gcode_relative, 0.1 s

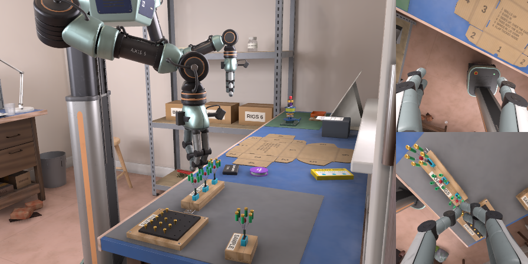R 314 -464 121, -1 2 -100, 54 -84 -2, 0, tips 0 -9 146, 12 5 146, -12 9 147. L 420 312 209, 0 0 -100, 0 -100 0, 126, tips 0 75 145, 12 -74 147, -12 -74 147. Base. Camera 383 -1301 389, -7 97 -22, 100 6 -3

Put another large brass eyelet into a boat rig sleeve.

T1 G91 G1 X3.0 Y20.5 Z-0.4 A0.2 B0.1 C3.2 S0.1
